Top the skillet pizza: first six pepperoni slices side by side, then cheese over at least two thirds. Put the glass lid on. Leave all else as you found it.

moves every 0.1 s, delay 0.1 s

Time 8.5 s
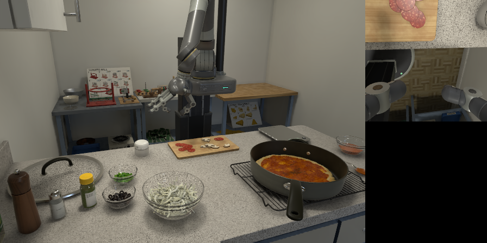C519 R493589538482598506404484476042t500464660i530622660m500530660r470622660e526443590

R527505485487515490500t500496504i500503497m500499500r500503497
R524506485488514490500t500499498
R520506486490512492500t500501496
R515505489492509494500t500503497
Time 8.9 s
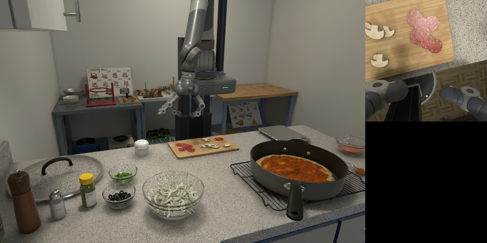C519 R504592532495600491400495499040t500465659i530621660m500528660r470621661e525442592

R510504492494506495500t500503499
R506502496497504497500t500503499m500499500
Ri500505496m500501500r500505496
Rt500501500
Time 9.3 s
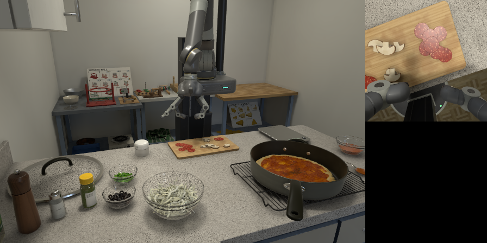C519 R508593529499599487400500506037t500468658i530622660m500529660r470621660e524442591

hold
Ri500501499r500501499
R499503497500502499500
R498507494501506499500
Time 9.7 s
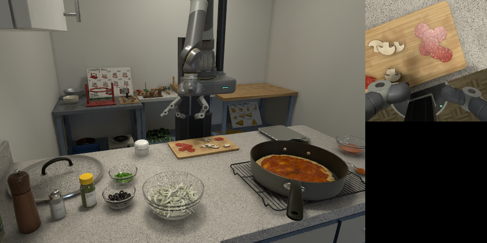C519 R507593529499599487400500506038t500468658i530625657m500530660r470625657e524442591

R497512490503510499500
R496515486503514499500
R495519483504517499500
R494522481505519499500
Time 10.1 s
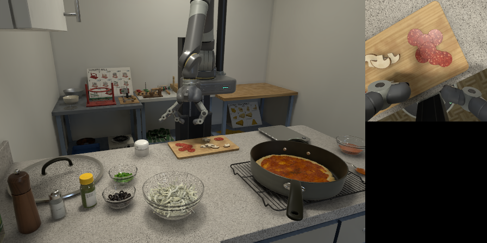C519 R506600523499600492404501528038t500468658i530625657m500530660r470625657e525448578

R494521482505519499500
R495519484504516498500
R496514488502512499500
R497510492501509500500
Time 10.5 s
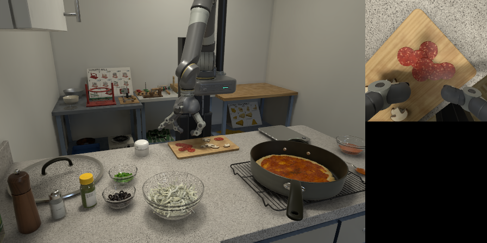C519 R504608517500600499413500549038t500468658i530625657m500530660r470625657e525454566

R499505495501505500500
hold
hold
R500500501
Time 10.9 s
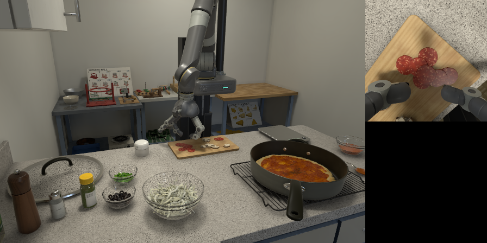C519 R503610515500600500416500555038t500468658i530625657m500530660r470625657e526457562

hold
R500502500
R499511501e493505493
R499519501
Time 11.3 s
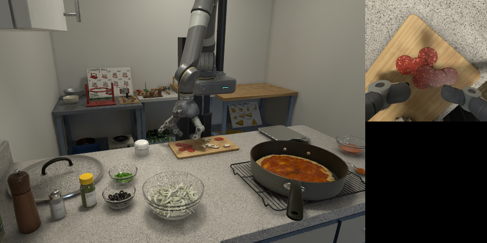C519 R503611515500600500416500555038t500468658i530625657m500530660r470625657e526457562

R499522500
R500519500
R500515501
R500511501500501500500
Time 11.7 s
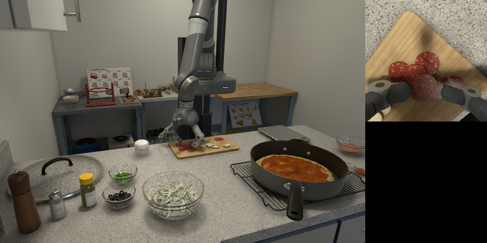C519 R503620515500600500416500554038t500468658i530625657m500530660r470625657e523462556

R500506500
hold
Rm500500501
hold
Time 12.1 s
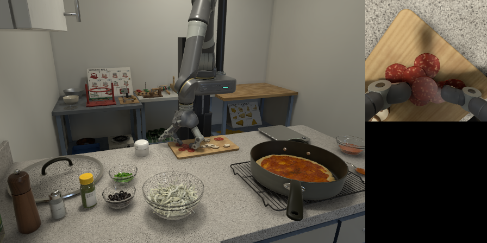C519 R503622515500600500417500555037t500468657i530625657m500529659r470625657e522464554

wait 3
Rm500501502
Rt500500501
hold
R500503500m500502502
R500504500
hold
hold
Rm500503502
Rt500499501
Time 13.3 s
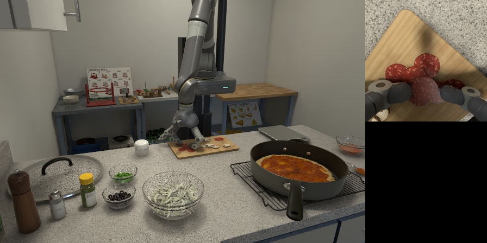C519 R503622515500600500417500555036t500469657i530625657m500529659r470625657e522464554

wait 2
R500502501m500504503
R500499501
Rt500498502
Rt500499501
Rt500500499
hold
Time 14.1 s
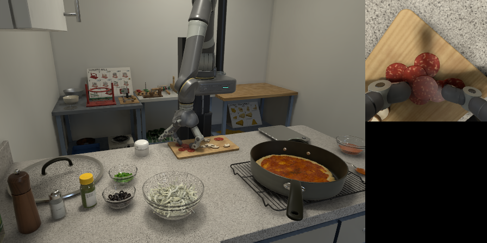C519 R503621515500600500417499555039t500468659i530625657m500530661r470625657e522464554

Rm500502501
R500501500
hold
Rt500504500m500496500
Rt500505500m500494499
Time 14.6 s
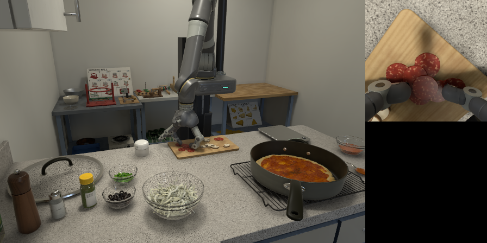C519 R503621515500600500417499555038t500469658i530625657m500531661r470625657e523464554

hold
Rt500503500m500494499
Rt500502500m500495500
Rt500499500m500499500
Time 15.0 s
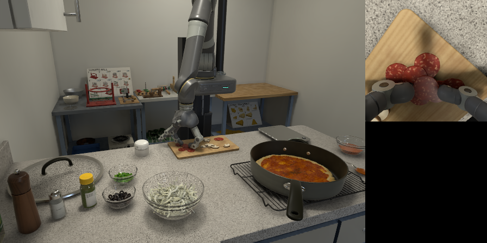C519 R503622515500600500417500555028t500473658i530625657m500524660r470625657e522464554

Rt500499499i500498502m500498499r500498502
Rt500500499i500494505m500497498r500494505
Rt500502499i500493506m500495498r500493506
R500497500i500493506m500496499r500493506
R500494500i500492506r500492506
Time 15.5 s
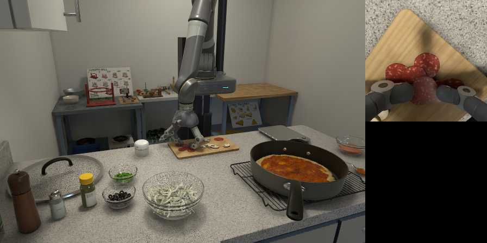C519 R503621515500600500417500555028t500472658i530619662m500523660r470619662e522463554

R500491500t500503499i500494504r500494504
R500489500i500497502r500497502
R500486500i500496503m500496499r500496503
R500484500i500495503r500495503
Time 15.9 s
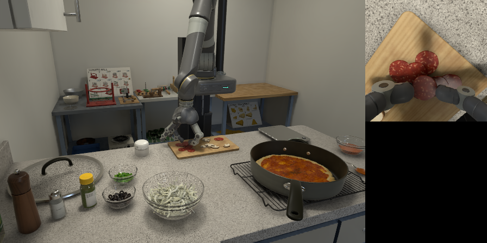C519 R503616515500600500417500555026t500472658i530613667m500522660r470612667e524460558

R501483500
R500486500
R500492500t500503499i500497501r500497501
hold
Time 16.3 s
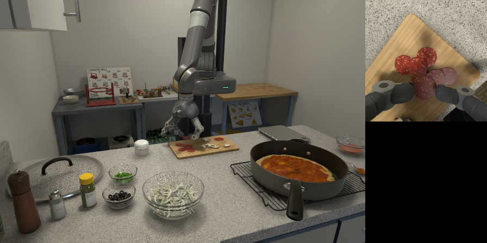C519 R503610515500600500417500555026t500473658i530607670m500522660r470607670e525457562

hold
R502489497499499500500
R505476494497497501500i500502499r500502499
R509466490494495502500i500503499r500503498
